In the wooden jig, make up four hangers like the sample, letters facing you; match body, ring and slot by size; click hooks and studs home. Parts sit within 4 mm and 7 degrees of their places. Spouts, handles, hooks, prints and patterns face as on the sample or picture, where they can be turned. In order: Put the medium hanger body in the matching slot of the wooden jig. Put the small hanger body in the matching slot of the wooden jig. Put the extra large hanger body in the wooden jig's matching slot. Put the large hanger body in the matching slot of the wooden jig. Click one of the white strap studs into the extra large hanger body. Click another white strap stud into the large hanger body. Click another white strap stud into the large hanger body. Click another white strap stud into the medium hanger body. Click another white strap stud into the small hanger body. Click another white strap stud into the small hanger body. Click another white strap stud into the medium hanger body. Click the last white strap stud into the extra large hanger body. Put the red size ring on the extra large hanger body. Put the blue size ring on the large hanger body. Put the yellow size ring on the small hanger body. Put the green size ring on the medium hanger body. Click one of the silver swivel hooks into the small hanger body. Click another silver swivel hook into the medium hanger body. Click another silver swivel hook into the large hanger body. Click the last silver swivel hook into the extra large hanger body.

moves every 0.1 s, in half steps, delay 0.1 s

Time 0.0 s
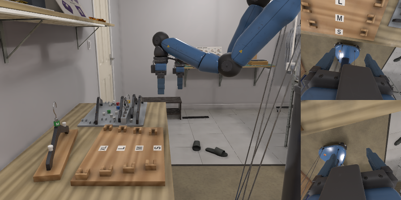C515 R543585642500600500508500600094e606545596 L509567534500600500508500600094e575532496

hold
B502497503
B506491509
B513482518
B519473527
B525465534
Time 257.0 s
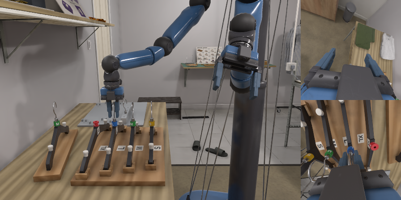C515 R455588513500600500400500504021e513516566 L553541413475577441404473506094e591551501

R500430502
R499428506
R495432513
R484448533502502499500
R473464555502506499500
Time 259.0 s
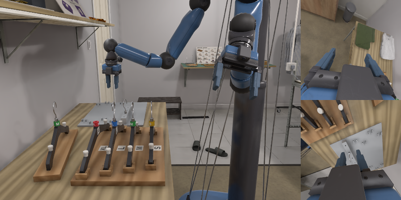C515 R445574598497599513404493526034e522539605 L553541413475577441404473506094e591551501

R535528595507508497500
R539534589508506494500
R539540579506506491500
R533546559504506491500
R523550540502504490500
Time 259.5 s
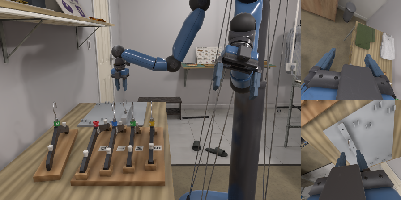C515 R454583619503598518405497531034e529543611 L553541413475577441404473506094e591551501

R512542519
R503530505
R500516500
hold
hold
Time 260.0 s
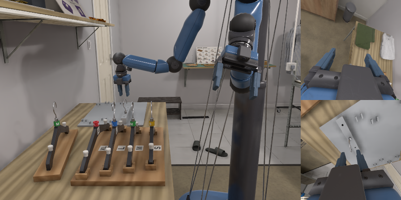C515 R456592623506598518405500532034e532544613 L553541413475577441404473506094e591551501

hold
R500516498
R500536498
R500552500
R500562500
R500564500
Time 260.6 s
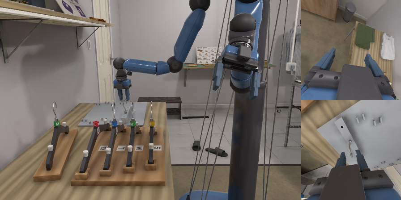C515 R456600623506598519405500532034e532544613 L553541413475577441404473506094e591551501

R500558500
R500546500
R500534500
R500526500
R500520500
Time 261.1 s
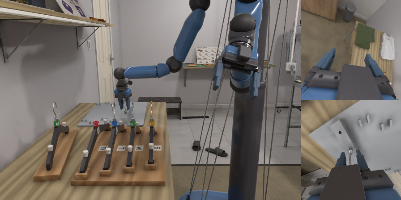C515 R456614623507598519405500532034e531544613 L553541413475577441404473506094e591551501

R500512500
hold
hold
R500498500500500500465
hold
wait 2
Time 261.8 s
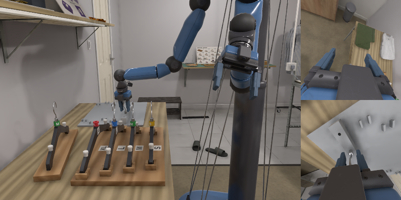C515 R456616623506598518405500533034e531544613 L553541413475577441404473506094e591551501

hold
hold
hold
hold
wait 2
R500488500
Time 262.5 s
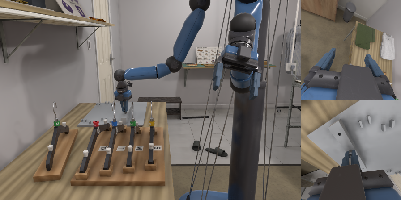C515 R456616623506598518405500532008e531544613 L553541413475577441404473506094e591551501

R500476500
R500474500
R502474500
R502472500
R500470498
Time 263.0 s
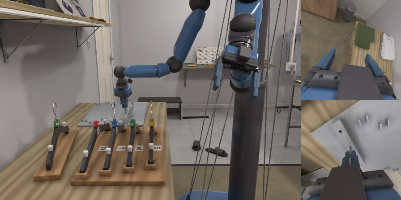C515 R456610623506598518405500532008e532544613 L553541413475577441404473506094e591551501

R499460494500504500500
R498448489500508502500
R495440476499518506500
R492438463498528508500
R490444455496534507500
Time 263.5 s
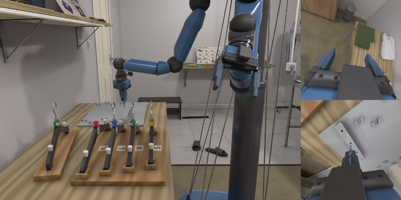C515 R455597619505598517409497542008e532545612 L553541413475577441404473506094e591551501

R489452450494536507500
R489460450494536507500
R489464452496536507500
R491468453496536509500
R489468450494536509500
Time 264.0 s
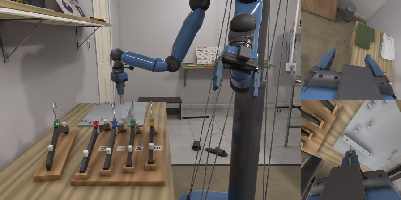C515 R452585605502599512429493570008e529543609 L553541413475577441404473506094e591551501

R491472451492536506500
R491474453494536507500
R489474452494536509500
R489474452492536508500
R489476452492536506500
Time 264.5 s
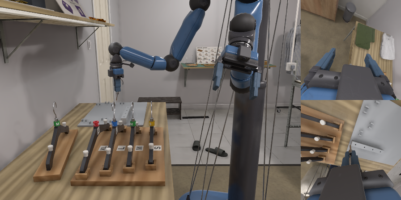C515 R449577592498600506458494591008e526541605 L553541413475577441404473506094e591551501

R491478451493536504500
R491476451491536504500
R491476453491536504500
R489476452491536504500
R489476450491536502500
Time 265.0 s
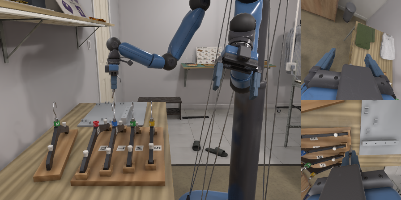C515 R446571578494600500492500600008e522539601 L553541413475577441404473506094e591551501

R491476451491536502500
R491476451491536502500
R491476453492536500500
R490478455492534500500
R492480457492530500500
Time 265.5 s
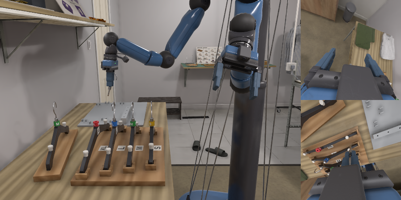C515 R443564565492600494526508596008e518535595 L553541413475577441404473506094e591551501

R494482466492526498500
R496486474494520499500
R498492483498514500500
hold
hold
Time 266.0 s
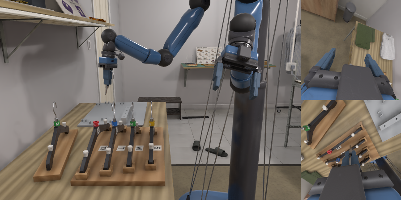C515 R442561557492599491544512589008e515532592 L553541413475577441404473506094e591551501

R500498500
hold
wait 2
R500504502 L500502500
R500514502e501514502 L500514500e500512500
R500526500e500530500 L500528500e500530500
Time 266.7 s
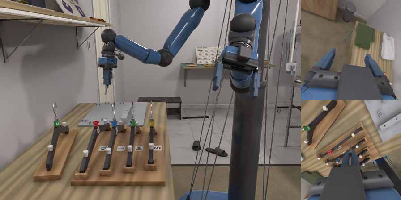C515 R442561557491599491544512589008e515532592 L553542413475577441404473506094e591551501

R500540500e500540500 L500540500e500540500
R500548500e502544500 L500548500e503542507
R500552500e503544503 L500552500e504542509
R500544500e502542500 L500544500e501540502
R502538500e500540500 L502538500e500540498
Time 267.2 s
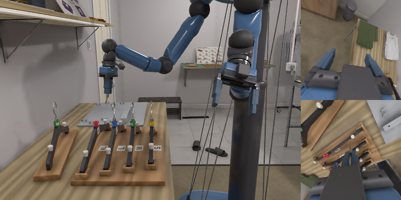C515 R442574557491599491544512589008e516543592 L553554413475577441404473506094e591561503

R502536500e500540500 L502536500e499540498
R500538500e500540500 L500538500e500540498
R500538500e500540500 L500538500e500540498
R500540500e500540500 L500540500e500540500
R500538500e500540500 L500538500e500540500
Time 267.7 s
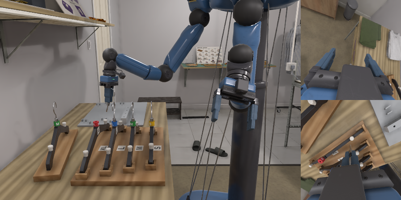C515 R442586557491599491544512589008e516556592 L553566413475577441404473506094e591574503

R500530500e498538500 L500530500e497540493
R500516500e496528499 L502516500e496530489
hold
L500500500
hold
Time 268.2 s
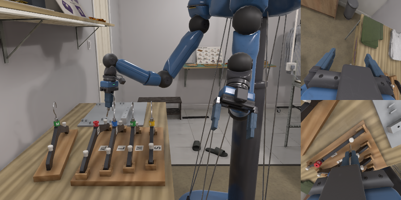C515 R442590557491599491544512589008e515562592 L553570413475577441404473506094e591580501

hold
hold
R499496494498506500500
R499490485496514499500
R496484474495520497500
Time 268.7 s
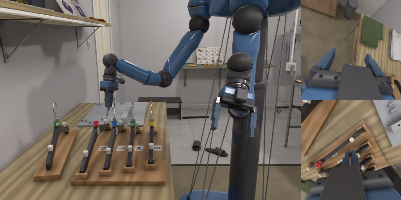C515 R442590556491599491547512587008e515561591 L553571413475577441404473506094e591580501

R496480466495524495500
R493476459495530495500
R492472457495532495500
R492470455495534495500
R493472453493534494500
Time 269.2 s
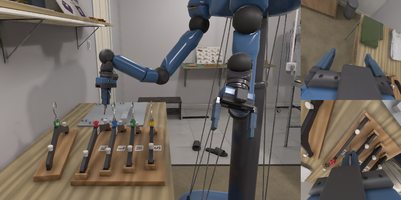C515 R440582544493599488572513568008e510555585 L553571413475577441404473506094e591580501

R492472455494534492500
R492470455494534492500
R492470455496534493500
R492472455496534493500
R493474453496534493500
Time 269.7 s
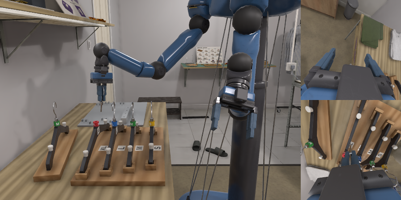C515 R438575533496599485589510544008e505548579 L553571413475577441404473506094e591580501

R493478453496534493500
R492482455496534493500
R492486455496534493500
R492492457496532493500
R493502461496530493500
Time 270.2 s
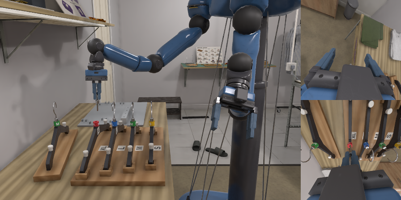C515 R435571520498598482599504512008e501538572 L553571413475577441404473506094e591580501

R495522470497524495500
R497536479497516497500
R498536489498508500500
R500530498
R500516500500500500500
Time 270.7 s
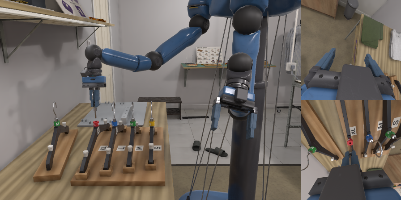C515 R434578514499598480600500496008e500534569 L553571413475577441404473506094e591580501

R500504500
hold
hold
R500502500
R500506500
R498508500
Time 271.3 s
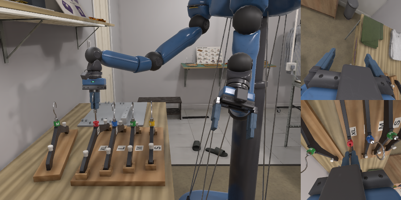C515 R434580514499598480600500496008e500534569 L553571413475577441404473506094e591580501

R498508500
R500508500
R500510500
R502510500
R501508502
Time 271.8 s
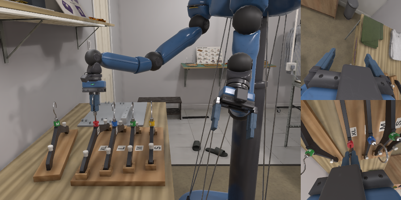C515 R434583514499598480600500496008e500535569 L553571413475577441404473506094e591580501

R501510502
R501510502
R501510502
R500510502
R500510502
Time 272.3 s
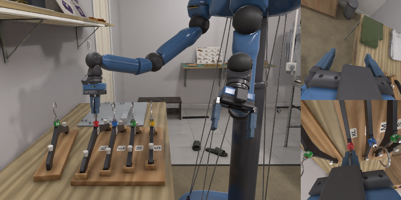C515 R434585514499598480600500496008e501536570 L553571413475577441404473506094e591580501

R500508500
R502510500
R502510500
R500510500
R500508500
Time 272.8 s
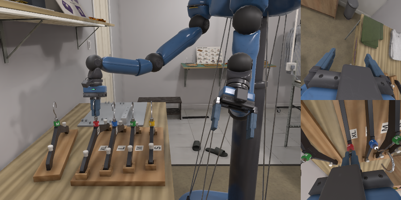C515 R434588514499598480600500496008e501536570 L553571413475577441404473506094e591580501

R500506500
hold
hold
hold
R500504500
R500512500
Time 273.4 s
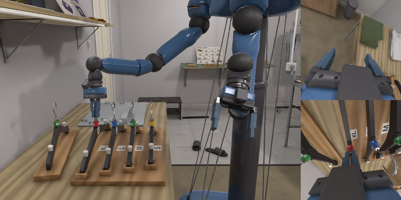C515 R434590514499598480600500496008e501536570 L553571413475577441404473506094e591580501

R500516500
R502522500
R502528500
R500532500
R500532500
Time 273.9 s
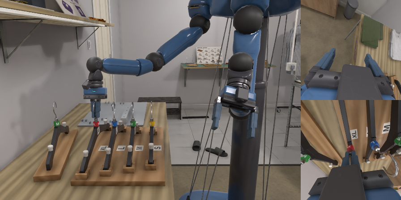C515 R434590514498598480600501496008e501536570 L554570413475576441404473506094e591580501

hold
hold
R502516500
R501502502500500498514
R500500502
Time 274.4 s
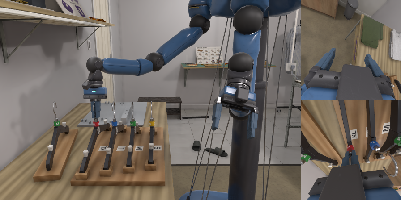C515 R434590514498598480600501496008e501536570 L553571413475577441404473506094e591580502

hold
hold
hold
hold
hold
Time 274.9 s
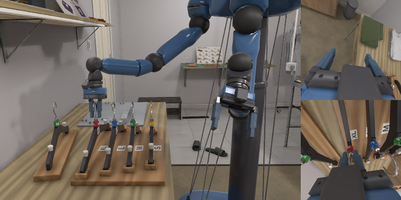C515 R434590514499598480600500496022e501536570 L553571413475577441404473506094e591580501

hold
hold
R500482500
R502460500
R502440500
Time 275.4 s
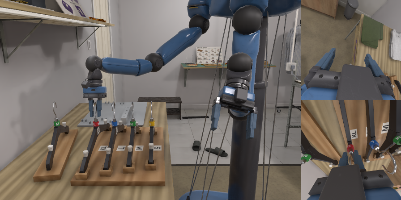C515 R434586514499598480600500495022e501536570 L553571413475577441404473506094e591580501

R500430500
R497426505
R494430515500500502500
R486444534499500506500
R480462557498500508500
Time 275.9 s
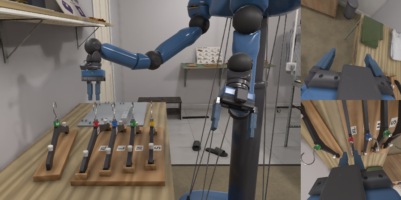C515 R433569517497598479600502495022e499533570 L553571413475577441404473506094e591580501

R477478579495500511500
R481490592492500515500
R494504597492500517500
R510514599492500517540
R530520591493498519540
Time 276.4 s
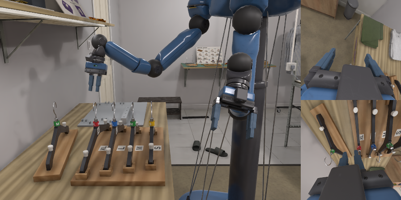C515 R429565540484595474599515495022e501545583 L553571413475577441404473506094e591580501

R549520581493498519540
R564520568494500517540
R571518558494502515540
R569516541495500513540
R561514529496500509540
